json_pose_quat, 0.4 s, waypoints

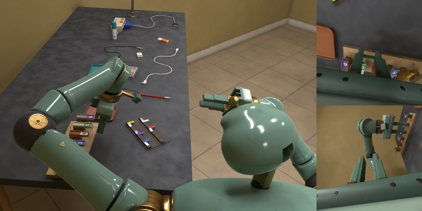R 532 101 184, -12 98 18, 26 20 -94, 18. L 540 420 52, 0 25 -97, -100 -1 0, 24. Camera -227 207 685, 82 3 -57, 7 -100 4
{"right": {"position": [0.532, 0.101, 0.184], "rotation": [0.765, -0.628, -0.132, -0.063], "gripper": 0.018}, "left": {"position": [0.540, 0.420, 0.052], "rotation": [0.089, -0.703, 0.699, 0.090], "gripper": 0.024}}

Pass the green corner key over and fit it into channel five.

{"right": {"rotation": [0.763, -0.629, -0.132, -0.062]}, "left": {"position": [0.540, 0.422, 0.052], "rotation": [0.084, -0.701, 0.703, 0.090], "gripper": 0.016}}
